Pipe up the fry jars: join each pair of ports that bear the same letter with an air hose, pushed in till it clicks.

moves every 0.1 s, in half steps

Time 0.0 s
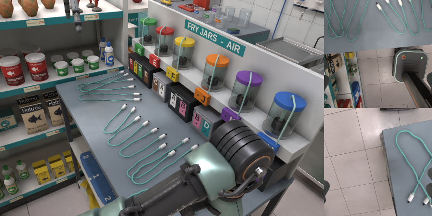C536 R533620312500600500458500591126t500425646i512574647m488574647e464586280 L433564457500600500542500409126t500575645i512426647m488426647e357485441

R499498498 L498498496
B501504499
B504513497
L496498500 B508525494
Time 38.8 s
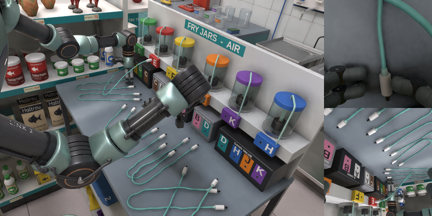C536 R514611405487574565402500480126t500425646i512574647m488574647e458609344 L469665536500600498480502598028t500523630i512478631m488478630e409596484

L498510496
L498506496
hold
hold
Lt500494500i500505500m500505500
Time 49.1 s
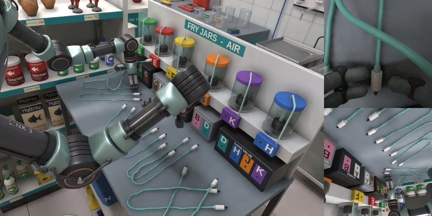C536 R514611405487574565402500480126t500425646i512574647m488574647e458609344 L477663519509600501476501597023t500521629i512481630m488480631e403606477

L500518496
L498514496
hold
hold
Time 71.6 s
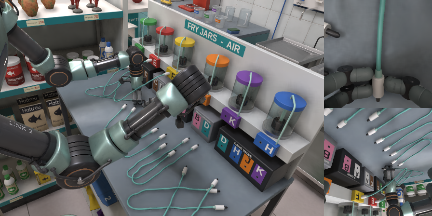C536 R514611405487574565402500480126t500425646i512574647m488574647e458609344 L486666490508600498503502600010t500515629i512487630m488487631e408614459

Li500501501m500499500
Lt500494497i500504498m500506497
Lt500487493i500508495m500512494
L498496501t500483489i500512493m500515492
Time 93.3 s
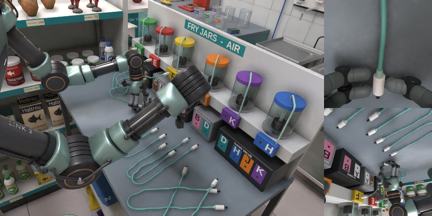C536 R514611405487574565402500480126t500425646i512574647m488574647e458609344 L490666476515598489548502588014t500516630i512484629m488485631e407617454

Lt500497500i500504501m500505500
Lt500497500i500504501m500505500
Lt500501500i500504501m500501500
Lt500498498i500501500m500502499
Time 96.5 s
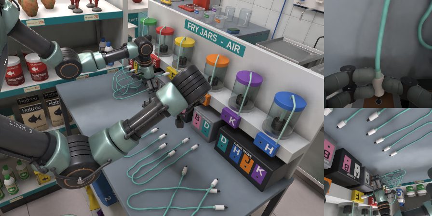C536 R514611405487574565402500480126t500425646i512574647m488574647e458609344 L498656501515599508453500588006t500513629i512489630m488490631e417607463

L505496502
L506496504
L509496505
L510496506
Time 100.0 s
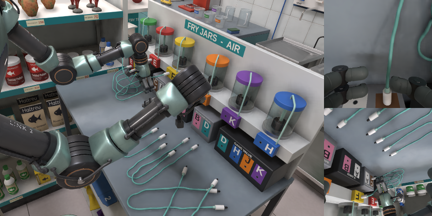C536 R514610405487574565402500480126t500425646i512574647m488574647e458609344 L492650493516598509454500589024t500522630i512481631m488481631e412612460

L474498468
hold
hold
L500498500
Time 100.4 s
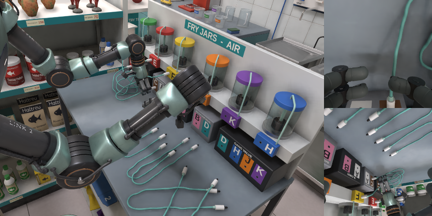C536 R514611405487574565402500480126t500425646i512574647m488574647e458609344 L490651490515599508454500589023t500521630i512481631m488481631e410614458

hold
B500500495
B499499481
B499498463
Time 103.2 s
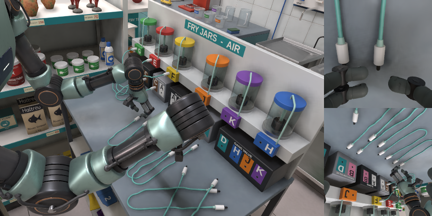C536 R518611377500574567400500499126t500425646i512574647m488574647e451609328 L490659459512598515420500560023t500521630i512481631m488481631e407623440

hold
hold
L488498488
L478498477
L476504474499502498500
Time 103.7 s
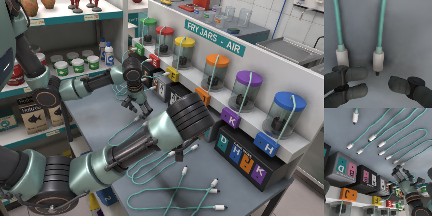C536 R518611377500574567400500499126t500425646i512574647m488574647e451609328 L488659456512598515420500560023t500521630i512481631m488481631e405624437

L480512476
L487520486
L494522496
L495516503
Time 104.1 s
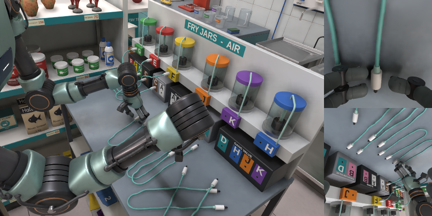C536 R518611377500574567400500499126t500425646i512574647m488574647e451609328 L485664453512598515420501560023t500521630i512481631m488481631e401625434

L492506506
L492504506
L495506503
hold
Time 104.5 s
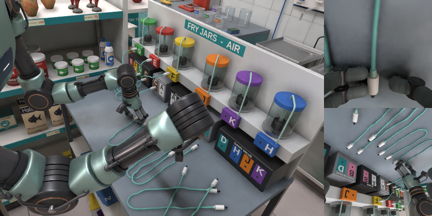C536 R518610377500574567400500499126t500425646i512574647m488574647e451609328 L484665454513598515420501560023t500521630i512481631m488481631e400625435

hold
hold
hold
Lt500495500i500504501m500505500
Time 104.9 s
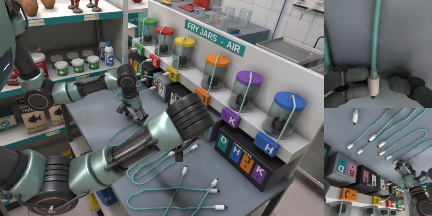C536 R518611377500574567400500499126t500425646i512574647m488574647e451609328 L484665454513598515420501560022t500521630i512481630m488481631e400625435

hold
Li500505501m500505500
Lt500497500i500505500m500505500
Lt500497500i500505500m500505500
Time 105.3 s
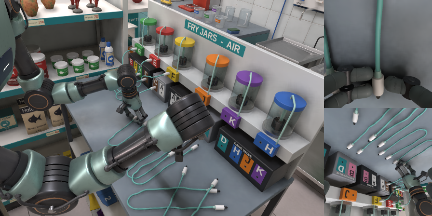C536 R518611377500574567400500499126t500425646i512574647m488574647e451609328 L484665454513598515420501560011t500515630i512487630m488487631e400625435

Lt500497500i500505500m500505500
Lt500501499i500500501m500501499
Lt500494496i500504498m500505497
Lt500488491i500508495m500509494
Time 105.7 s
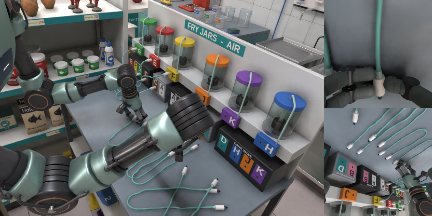C536 R518611377500574567400500499126t500425646i512574647m488574647e451609328 L484665454513598515420501560007t500514629i512489630m488490630e400625435

Lt500484489i500512493m500513493
L501490502501500502500t500484490i500513493m500514492
L503474507504502505500t500484490
L511468519509508509500i500513493
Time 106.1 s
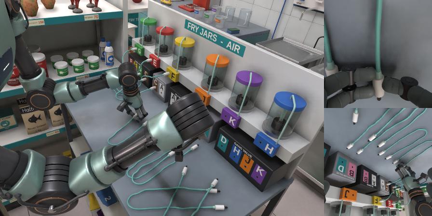C536 R518611377500574567400500499126t500425646i512574647m488574647e451609328 L485662456510598517421498561006t500513629i512490630m488490630e401625435

L518474533516512515500t500484489m500515492
L523482544520516519500
L526488545521516521500
L524492546521516521500
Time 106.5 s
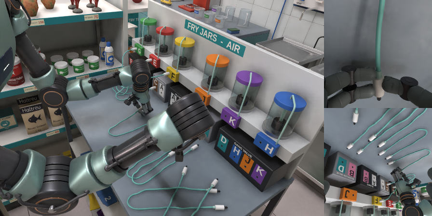C536 R518611377500574567400500500126t500425646i512574647m488574647e451609328 L490659465499595530430478568006t500513629i512490630m488490630e413622437

L523492544521516521500
L523490544521516521500
L523492544523516520500
L523492544523518520500
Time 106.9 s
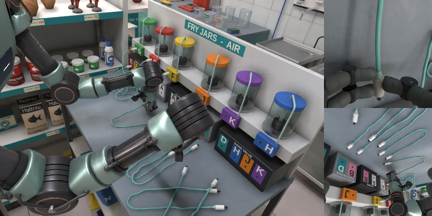C536 R518611377500574567400500499126t500425646i512574647m488574647e451609328 L495658476489588546444456571006t500513629i512490630m488490630e423618437

L523492544522518523500
L523492544521516521500
L527494547521516521500
L528494544519514517500
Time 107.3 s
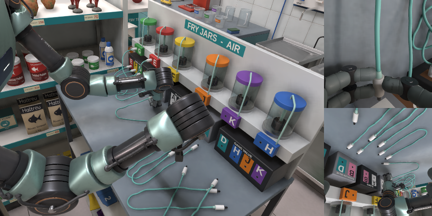C536 R518611377500574567400500500126t500425646i512574647m488574647e451609328 L501657486481577561462437568006t500513629i512490630m488490630e432613438

L525494534512510512500
L517496523507506505500
hold
hold
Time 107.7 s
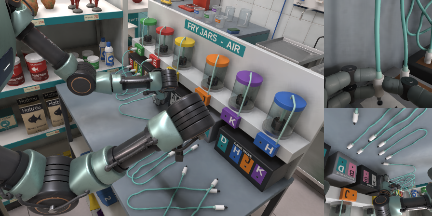C536 R518611377500574567400500499126t500425646i512574647m488574647e451609328 L505656490481574565467433566006t500513629i512490630m488490630e437609439

L497496499
hold
hold
hold
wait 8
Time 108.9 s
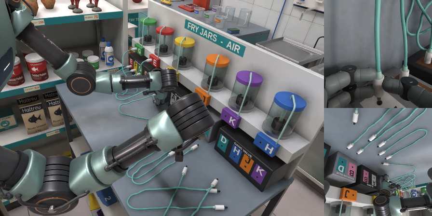C536 R518611377500574567400500499126t500425646i512574647m488574647e451609328 L505656490481574565467433566006t500513629i512490630m488490630e437609439

L498498496497506504500
L498498496495510507500
L499498498495508504500
L504496503
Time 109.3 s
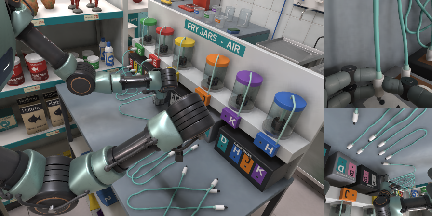C536 R518611377500574567400500499126t500425646i512574647m488574647e451609328 L505656490482575564472434570006t500513629i512490630m488490630e437609439

L506498504
L509496505
L512494506
L513492505500500500500
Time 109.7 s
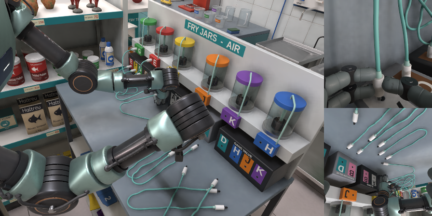C536 R518610377500574567400500499126t500425646i512574647m488574647e451609328 L506656491481575563473434570006t500513629i512490630m488490630e439607440

L520492508
L524492513
L529492515
L533490518
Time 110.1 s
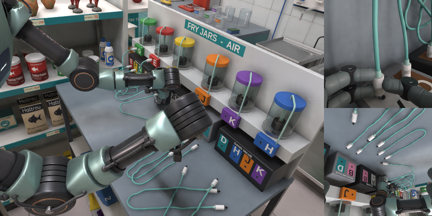C536 R517610377500574567400500499126t500425646i512574647m488574647e452609328 L507656491480575563473434570006t500513629i512489630m488490631e442605440

L532490520
hold
hold
hold
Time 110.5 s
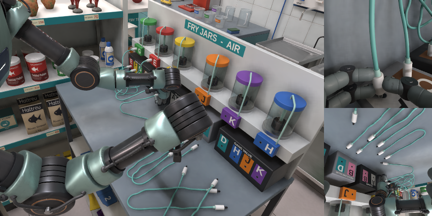C536 R517610376500574567400501499126t500425646i512574647m488574647e452609328 L507656491480575563473434570006t500513629i512489630m488490631e442604441

hold
hold
hold
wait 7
L516494510501500497500
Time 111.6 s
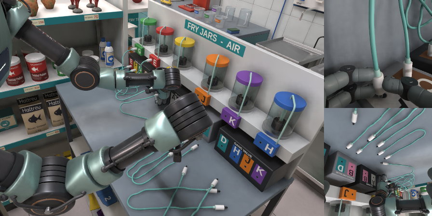C536 R517610376500574567400500499126t500425646i512574647m488574647e452609328 L507656490480575563473434570006t500513629i512489630m488490631e442604441

L502496499500500500500
L494498496
L488498494
L482496495502500499500
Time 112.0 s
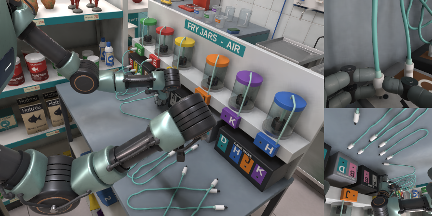C536 R519611377500575567400500500126t500425646i512574647m488574647e452609328 L507656490480575563474434570006t500513629i512489630m488490631e440607440

L478496495501500497500t500484490m500514492
L483496497501500497500t500487492i500511495m500511494
hold
hold
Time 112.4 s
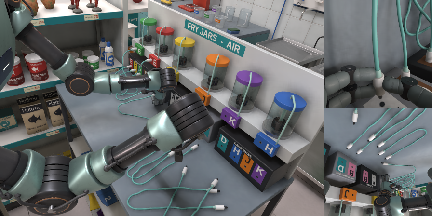C536 R518610377500574567400500499126t500425646i512574647m488574647e451609328 L504656490481575564473434570006t500513630i512489630m488490631e436610439

hold
hold
hold
L504496503
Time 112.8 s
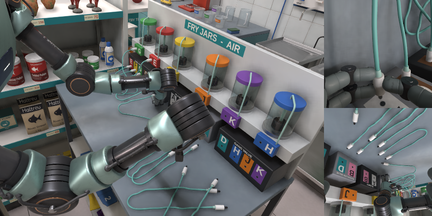C536 R518611377500574567400500499126t500425646i512574647m488574647e451609328 L504656490481575564473434570006t500513630i512490630m488490631e436609439

L508494507502500499500
L508494507
L507496505
L507498505
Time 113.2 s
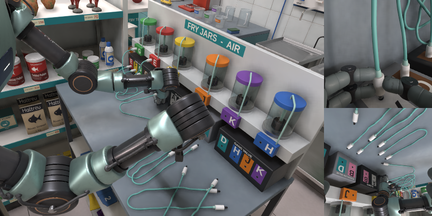C536 R518611377500574567400500499126t500425646i512574647m488574647e451609328 L507656491481574564473433569006t500513630i512489630m488490631e439608440

L507498505
L510496506499500498500t500486491i500512494m500512493
L514494507t500484490i500513493m500513493
L520494508t500483489i500514492m500514492
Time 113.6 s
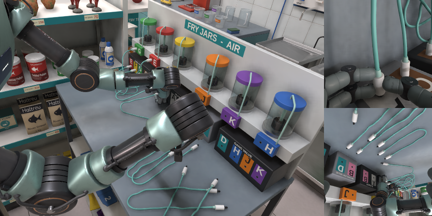C536 R518610377500574567400500499126t500425646i512574647m488574647e451609328 L508656492481575564472434569006t500513630i512489631m488490631e441606441

L521494512t500482488i500515492m500515491
L524492513i500515491
L527492516
L527492516
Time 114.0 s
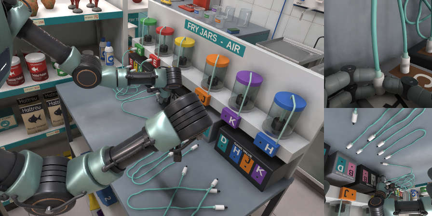C536 R517610377500574567400500499126t500425646i512574647m488574647e452609328 L509656493480575564472434569006t500513630i512489630m488490631e444603441

hold
hold
L509496505
L500498500
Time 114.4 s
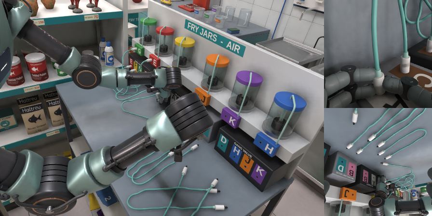C536 R518610377500574567400500499126t500425646i512574647m488574647e452609328 L509656493481575564472434569006t500513630i512490630m488491631e443603441

L496498497
hold
L498498496
hold
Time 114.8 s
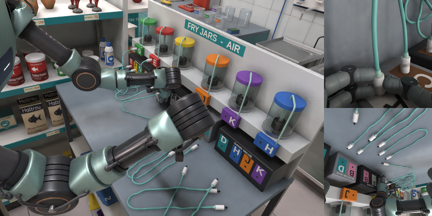C536 R518611377500574567400500500126t500425646i512574647m488574647e452609328 L509656493482575564472434569006t500513630i512490630m488491631e442605441

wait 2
Lt500484489i500513493m500513492
Lt500493494i500504496m500504495
Lt500503498i500495499m500494498
Lt500507500i500491501m500490500
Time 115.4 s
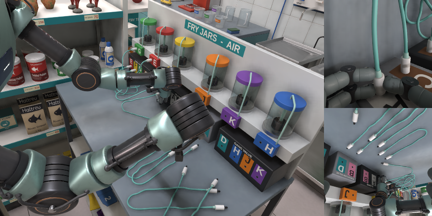C536 R518611377500574567400500499126t500425646i512574647m488574647e451609328 L509656493482575564472434569008t500515629i512488630m488490630e441605441

Lt500507500i500490501m500489501
Lt500506501i500494501m500494501
Lt500502500i500498500
hold
